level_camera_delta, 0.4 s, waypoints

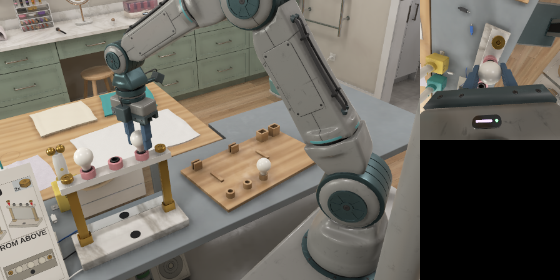R -203 487 819, 0 100 0, 82 0 -57, 43. Camera 759, -3 51 86, 100 5 0

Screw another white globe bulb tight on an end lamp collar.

R501502501501612499497
